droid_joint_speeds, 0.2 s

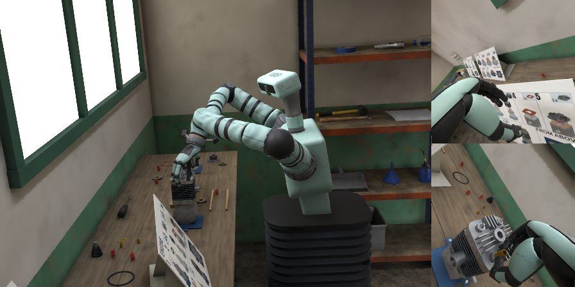R joints 125 51 -95 114 -119 69 -125, 477 -8 225, 1 -1 -100, 93 37 0, 4, tips 14 27 91, 15 51 92, 5 36 62. L joints 151 96 -120 116 -141 121 -123, 448 400 331, 9 2 -100, -49 -87 -6, 44, tips 13 -10 105, 18 -67 105, 4 -68 105. Torso joints 227. Base. Camera 225 1893 886, 7 -96 -28, -100 -5 -7

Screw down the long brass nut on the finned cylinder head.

[-0.04, 0.04, 0.02, 0.02, 0.06, -0.12, -0.17, 0.98, 0.000, 0.009, 0.000, 0.000, 0.000, 0.000, 0.000, 0.000, 0.000, 0.01, 0.01, 0.00, 0.01, -0.01, 0.00, -0.01, 0.45, 0.000, 0.000, 0.000, 0.000, 0.000, 0.000, 0.000, 0.000, 0.000, 0.000, 0.000, 0.000, 0.00]
